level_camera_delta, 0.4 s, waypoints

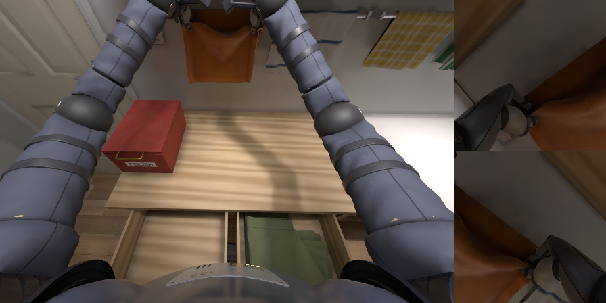R 95 151 675, 2 79 61, 2 -62 79, 0, tips 16 35 125, 22 50 126, 4 49 126, -12 47 120, -27 50 109. L -132 145 679, 2 79 61, -2 61 -79, 1, tips 16 -35 124, 22 -52 126, 2 -50 126, -12 -52 119, -27 -50 109. Base. Head 0 52. Camera 730, 0 79 62, 100 0 0

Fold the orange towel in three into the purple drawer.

R500484502499501500500t504538481i497479489m502488494r500501500l500498500 L500484502499500500499t504463482i497524488m504511494r500499500l500500500 B499500500
